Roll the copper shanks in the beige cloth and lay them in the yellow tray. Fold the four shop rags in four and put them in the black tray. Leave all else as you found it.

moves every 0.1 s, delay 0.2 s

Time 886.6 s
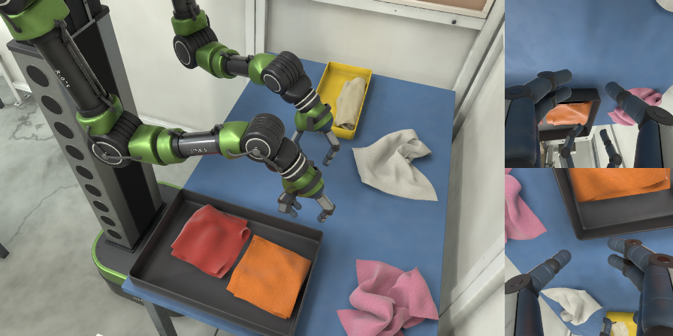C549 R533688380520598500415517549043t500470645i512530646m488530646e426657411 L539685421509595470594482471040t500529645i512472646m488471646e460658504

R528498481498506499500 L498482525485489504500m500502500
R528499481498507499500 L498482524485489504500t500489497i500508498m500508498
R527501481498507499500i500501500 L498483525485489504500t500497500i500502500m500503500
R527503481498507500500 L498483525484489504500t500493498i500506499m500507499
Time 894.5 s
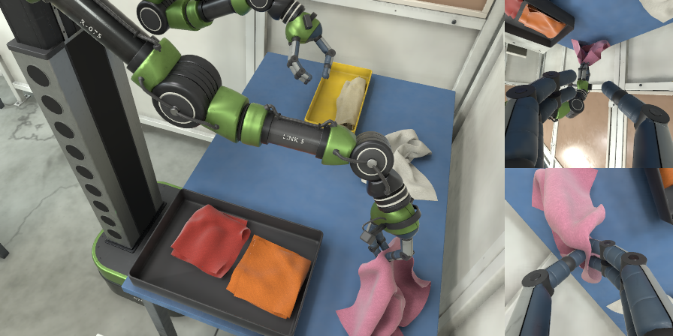C549 R568681352507599493434510574000t500489646i512504648m488504647e470613395 L538644451524557422596500529030t500524646i512477646m488477647e434643524

R499471501e502470499 L499471500e502472499
R499471501e502470499 L498472500e501472500
R498473500e502469499 L498474501e501472500
R498477500e503468499 L498478501e499472500
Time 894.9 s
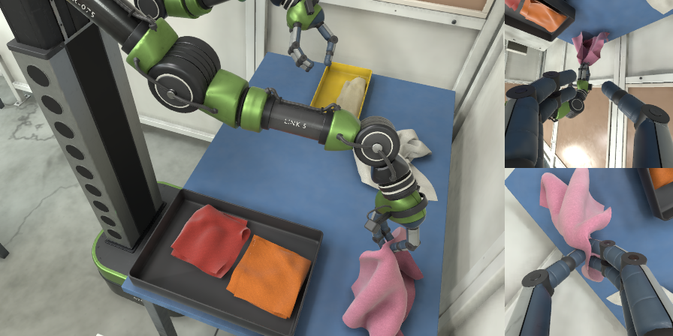C549 R568672352507599493434510574000t500489646i512504648m488504647e470604395 L538634451524557422596500529030t500524646i512477646m488477647e434633524

R498483500e503474499 L499483501e500478500
hold
R499494500
L499498500
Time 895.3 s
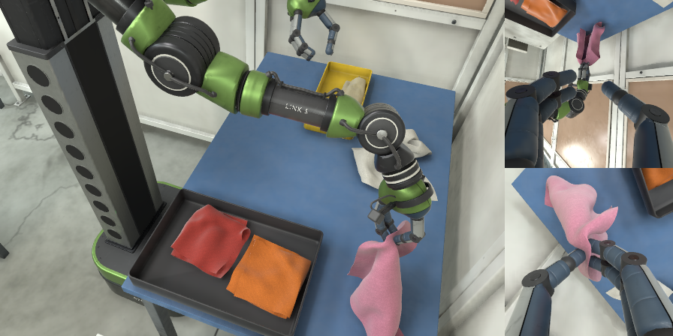C549 R567665352507599493434510574000t500489646i512504648m488504647e471594395 L538628451524557422596500529030t500524646i512477646m488477647e434625524

hold
R499498501
hold
hold
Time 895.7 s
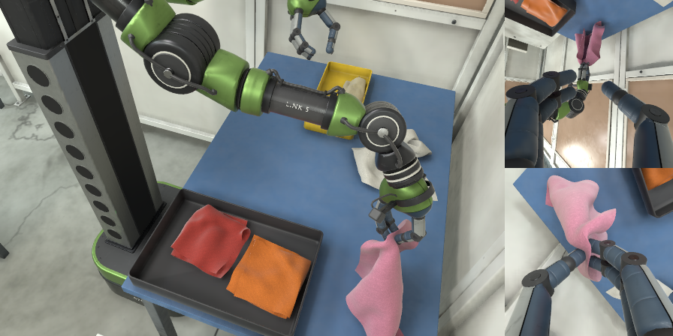C549 R568664352507599493434510574000t500489646i512504648m488504647e471593395 L538627451524557422596500529030t500524646i512477646m488477647e434623524

hold
hold
hold
hold
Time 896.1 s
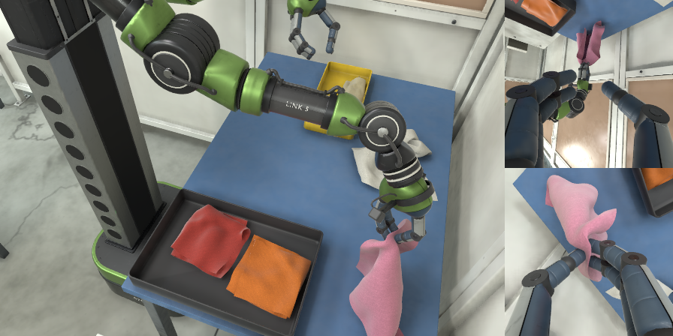C549 R568664352507599493434510574000t500489646i512504648m488504647e471593395 L538627451524557422596500529030t500524646i512477646m488477647e434623524

hold
hold
R498490503500499499500 L499499501
R497481506500497499500 L499499503
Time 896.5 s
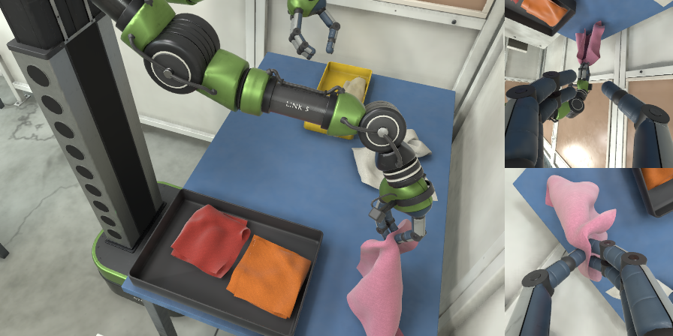C549 R568664352507599493434510574000t500489646i512504648m488504647e471593395 L538627451524557422596500529030t500524646i512477646m488477647e434623524

R496468511500494498500 L498499504499500500500
R495458515501492498500 L498500506
R495450517501491497500 L498500506499501499500
R495448518501490497500 L498500506499501499500
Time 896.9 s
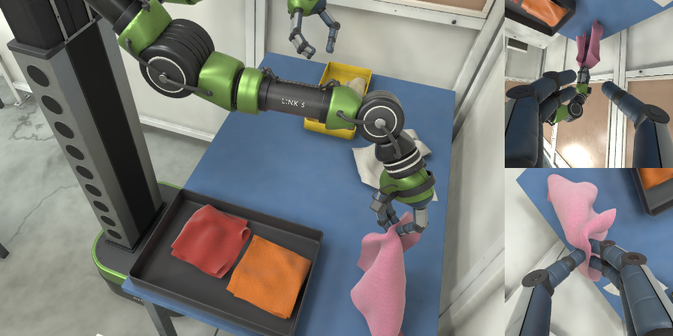C549 R567658354509599493431511572000t500489646i512504648m488504647e468596396 L538627452524557421596500529030t500524646i512477646m488477647e433623524

R494449520501490497500 L499500506
R493451521501490497500 L499499506498501500500
R492455523501490497500 L499500506
R491458526501490497500 L499500506498501500500
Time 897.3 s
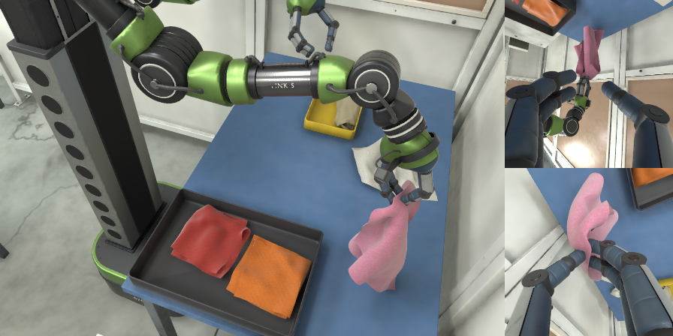C549 R566642360513599495424514564000t500489646i512504648m488504647e463601399 L538627454524556421596500528030t500524646i512477646m488477647e432623524

R490462529502490498500 L498500507499501499500
R489465533503490498500 L498500507499501499500
R487469536505489498500t500525487 L498500506499501499500
R485473538506489498500 L499500506
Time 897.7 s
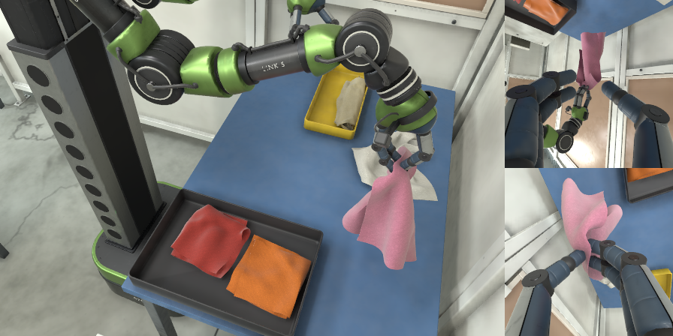C549 R564628369517598498418516555000t500489646i512504648m488504647e461604401 L538627456523554419596500527030t500524646i512477646m488477647e431623524

R484476541506488499500 L499500506498501500500
R483479544506488499500 L499500506
R482483547506488499500 L498500506
R481484548507488499500 L498499507499501499500
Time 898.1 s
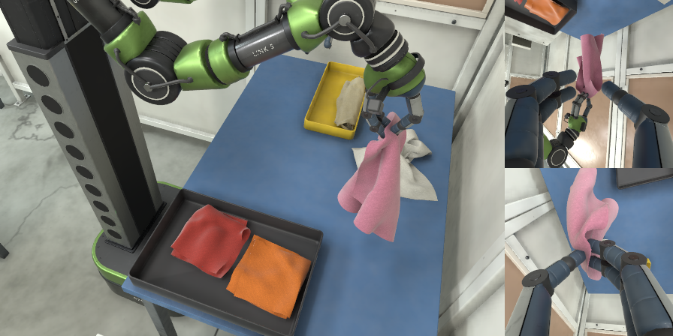C549 R559620382519598506412515545000t500489646i512504648m488504647e458606404 L538628458522553418597500526030t500524646i512477646m488477647e430623524

R481485549507488499500 L498499507499501499500
R481486549507488498500 L499499506498501499500
R481486549506488498500 L499500506
R481487547506489499500 L499500505
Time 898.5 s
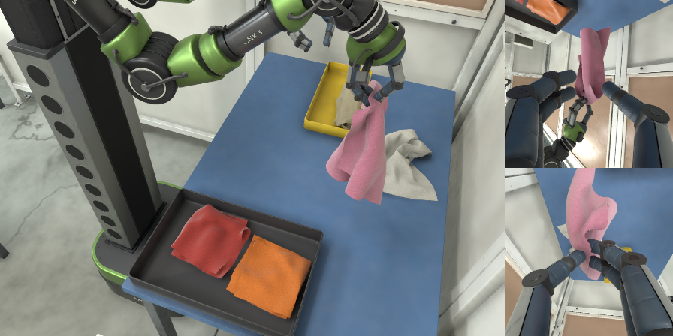C549 R554615398519597515407513534000t500489646i512504648m488504647e455609407 L538628460521552417597500525030t500524646i512477646m488477647e428623523

R484488541506490499500 L498500505
R487490532505492499500 L498500504499501500500
R491494520
L499500501
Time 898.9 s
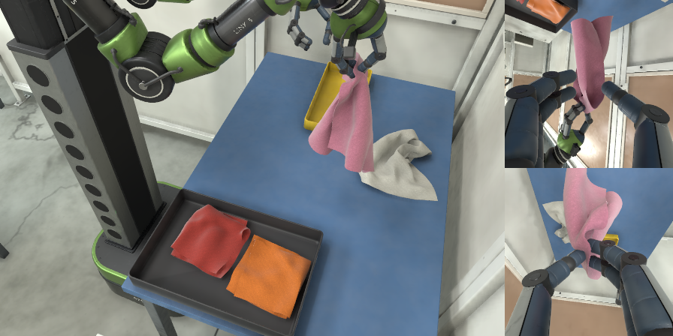C549 R549611413519595523404513523000t500489646i512504648m488504647e452611411 L538628462521551416597500525030t500524646i512477646m488477647e428622523

R497498503
hold
hold
hold
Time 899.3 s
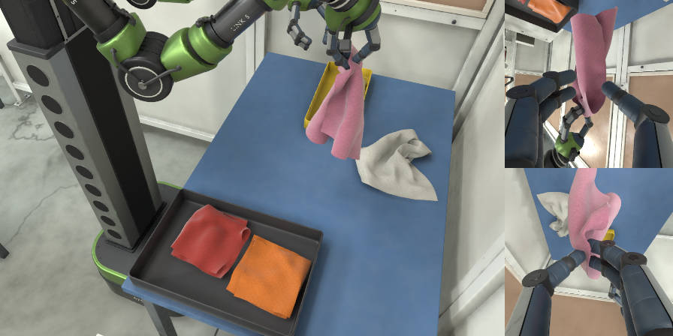C549 R547610416518595526403513521000t500489646i512504648m488504647e451611412 L538628462520550416597500524030t500524646i512477646m488477647e428622523

hold
hold
hold
hold
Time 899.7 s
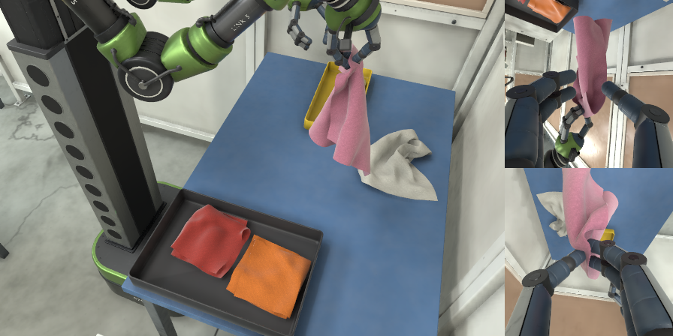C549 R547609416518595526403513521000t500489646i512504648m488504647e451611412 L538628462521550416597500524030t500524646i512477646m488477647e428622523

hold
hold
hold
hold
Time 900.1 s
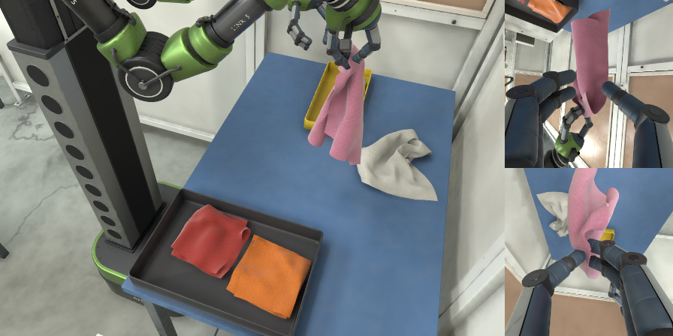C549 R547609416518595526403513521000t500489646i512504648m488504647e451611412 L538628462521550416597500524030t500524646i512477646m488477647e428622523

hold
hold
hold
hold
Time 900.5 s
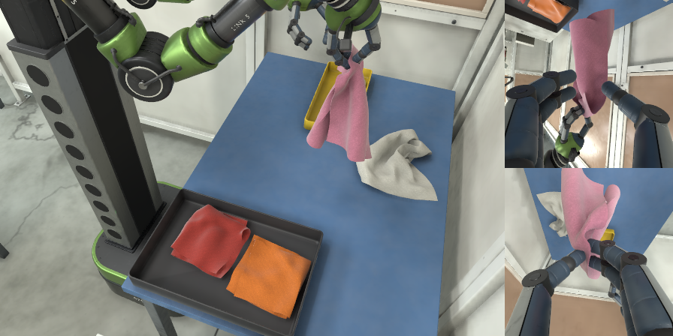C549 R547609416518595526403513521000t500489646i512504648m488504647e451611412 L538628462521550416597500524030t500524646i512477646m488477647e428622523

hold
hold
hold
hold
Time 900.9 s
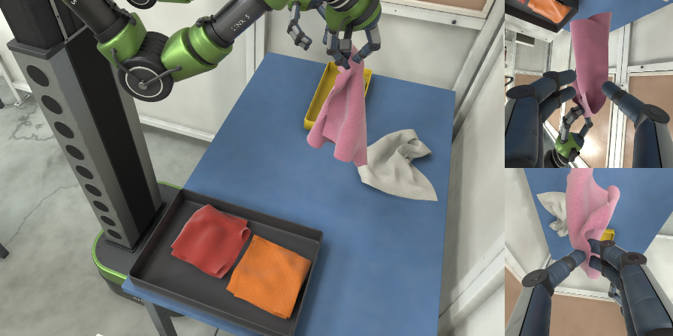C549 R547609416518595526403513521000t500489646i512504648m488504647e451611412 L538628462521550416597500524030t500524646i512477646m488477647e428622523

hold
hold
hold
hold
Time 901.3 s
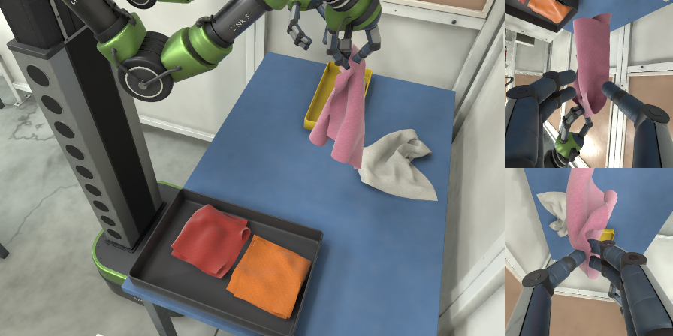C549 R547609416518595526403513521000t500489646i512504648m488504647e451611412 L538628462521550416597500524030t500524646i512477646m488477647e428622523

hold
hold
hold
hold
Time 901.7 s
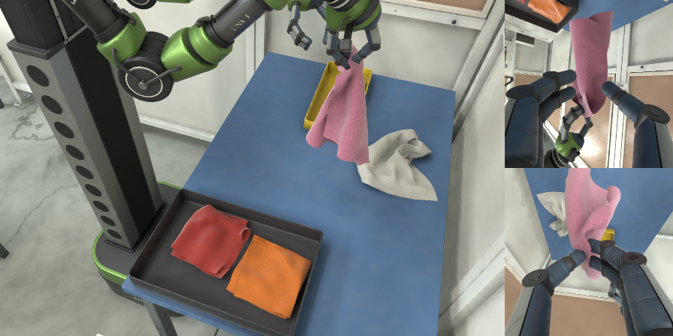C549 R547609416518595526403513521000t500489646i512504648m488504647e451611412 L538628462521550416597500524030t500524646i512477646m488477647e428622523

hold
hold
hold
hold
